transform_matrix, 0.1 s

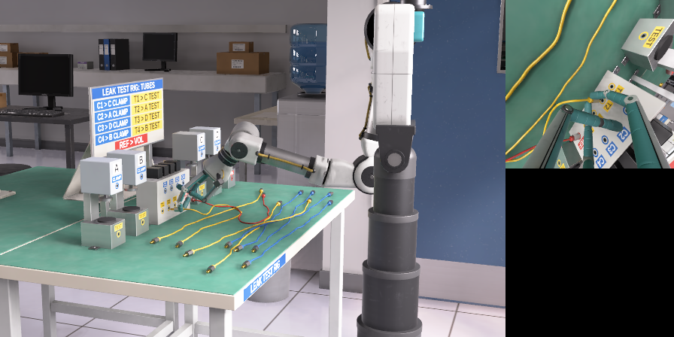R 607 -234 39, 65 -11 -75, 74 -11 66, 36, tips 0 53 154, 10 1 198, -10 2 198. Base. Camera -21 1854 562, 19 -96 -18, -98 -20 0
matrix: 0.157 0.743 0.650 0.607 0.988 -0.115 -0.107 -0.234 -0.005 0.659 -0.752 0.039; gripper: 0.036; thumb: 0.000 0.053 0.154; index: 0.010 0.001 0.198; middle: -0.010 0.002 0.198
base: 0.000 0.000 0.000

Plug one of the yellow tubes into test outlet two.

matrix: 0.157 0.743 0.650 0.606 0.988 -0.115 -0.108 -0.234 -0.005 0.659 -0.752 0.039; gripper: 0.022; index: 0.003 0.000 0.196; middle: -0.003 0.000 0.196
